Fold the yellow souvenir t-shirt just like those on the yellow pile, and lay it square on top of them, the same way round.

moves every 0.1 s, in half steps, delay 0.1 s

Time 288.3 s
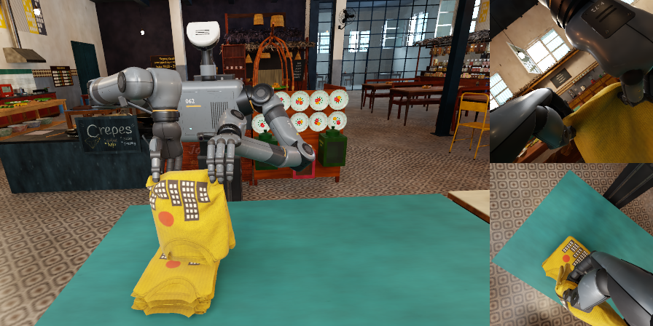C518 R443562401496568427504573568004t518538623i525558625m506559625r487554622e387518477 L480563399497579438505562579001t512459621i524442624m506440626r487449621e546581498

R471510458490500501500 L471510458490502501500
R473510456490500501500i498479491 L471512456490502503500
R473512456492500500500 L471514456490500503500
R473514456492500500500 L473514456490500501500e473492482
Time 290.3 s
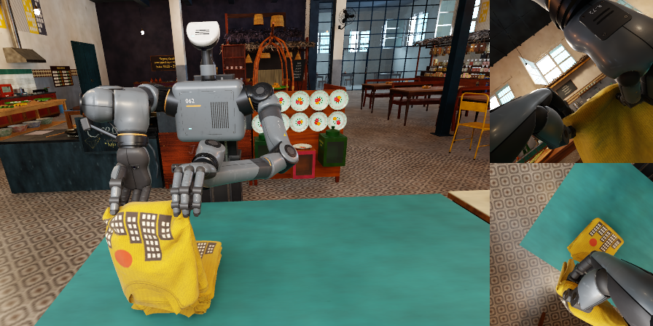C518 R429569377494556417504583556004t518538623i524558625m506559625r487553621e392523476 L466569374495567426505574567001t512458621i524442625m506440626r487449621e530579489

hold
R498504500 L498504502
R496510502 L498510502
R496518502 L496520502
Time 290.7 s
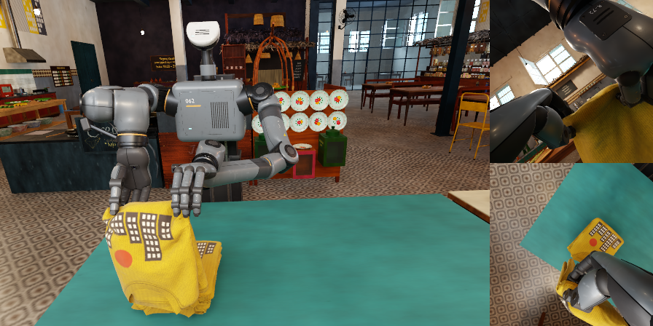C518 R429570377494556417504583556004t518538623i524558625m506559625r487553621e392523476 L466570374495567426505574567001t512458621i524442625m506440626r487449621e529579489

R494524500 L494524502498500502500
R494530502 L494528502
R494532502 L494532502
R494532504 L496534504
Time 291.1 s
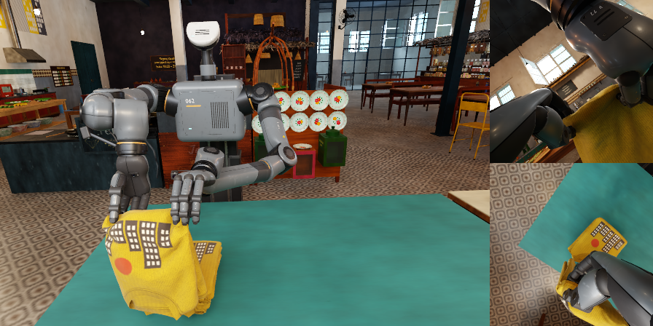C518 R428575377494556417504583556004t518538623i524558625m506559625r487553621e391525476 L465575374494567426505575566001t512458621i524442625m506440626r487449621e528581490

R496532506 L496532508e504508508
R499532514 L499530514
R501528520 L503528520
R502522526 L503522524
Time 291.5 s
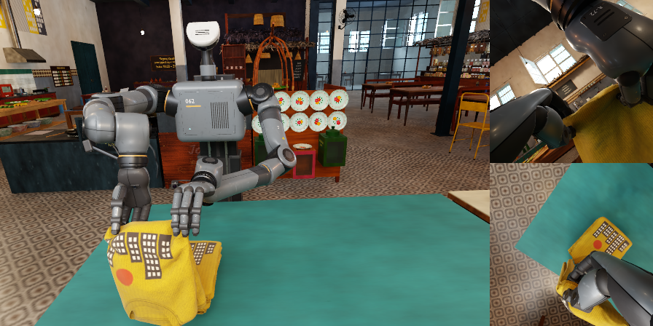C518 R427582379494556417504583556004t518538623i524558625m506559625r487553621e388528476 L464582376494567426505575566001t512458621i524442625m506440626r487449621e529583492

R502518528502500500500 L502516528502502500500
R502512530504500500500 L504512532
R504510534504500500500 L504510534504500500500
R504510536504500500500 L504510534
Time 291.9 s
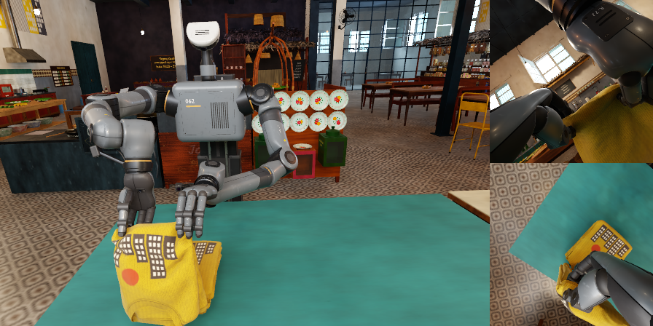C518 R428586385494557418504582557004t518538623i524558625m506559625r487553621e384529478 L465586382493567426505574567001t512458621i524442625m506440626r487449621e531587497

R504510536504500500500 L504510534504500500500
R502512534 L504510534
R502512532504500500500 L504514532504500500500
R502514530 L504516530e513506517
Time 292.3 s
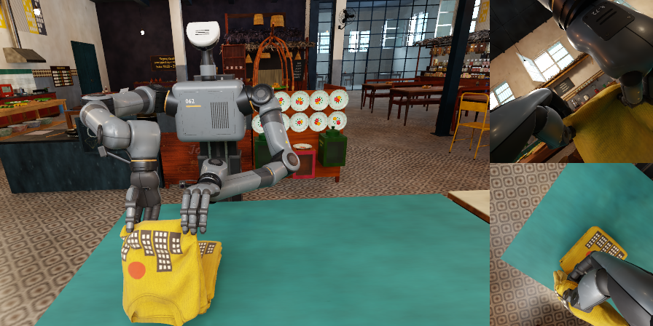C518 R429589392494559419504581559004t518538623i524558625m506559625r487553621e379530480 L465589390494569428505572569001t512458621i524442625m506440626r487449621e534590502

R504516530504500500500 L504514530504500498500e515506517
R504516530504500500500 L504516532e511508519
R504516530504500500500 L504516530504500500500e509510519
R504514528 L504514526e509508517
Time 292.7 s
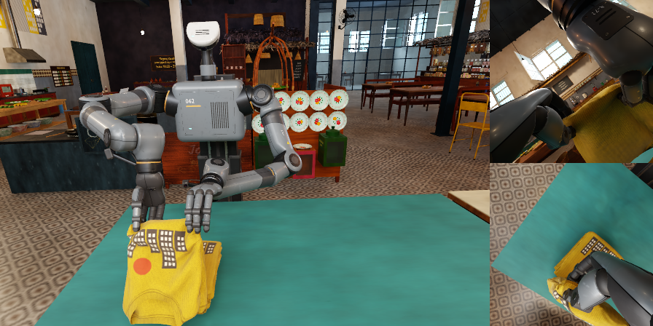C518 R429592399494561421505579561004t518538623i524558625m506559625r487553621e376530481 L466592396494571430506570571001t512458621i524442625m506440626r487449621e537591506

R503514524502500500500 L503512524502500500500e509506515
R501510516502500500500 L503510518
R501508512502500500500 L501508512502500500500
hold
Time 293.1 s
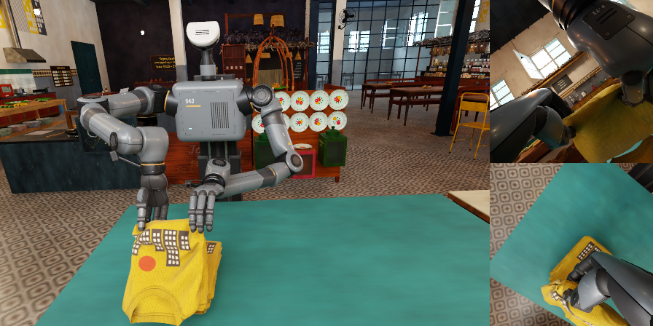C518 R430595404494562422505578562004t518538623i524558625m506559625r487553621e374531482 L467595401494572431506569572001t512458621i524442625m506440626r487449621e538593509

hold
hold
hold
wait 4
R500502506 L500502506
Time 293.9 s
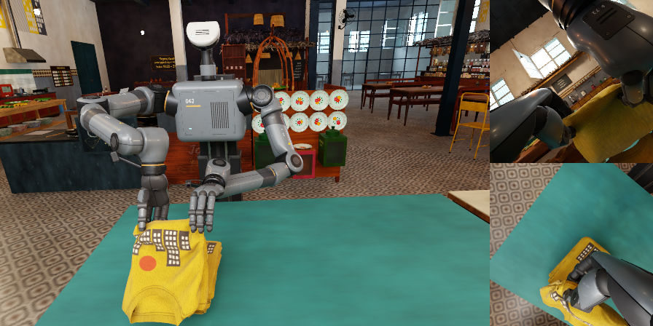C518 R430596405494563423505578563004t518538623i524558625m506559625r487553621e373531482 L467596402494573432506568573001t512458621i524442625m506440626r487449621e538593510

R501506510 L503506510
R501510514502500500500 L503510514502500500500
R501512518 L501512518
R501514524504500500500 L501516522502500500500
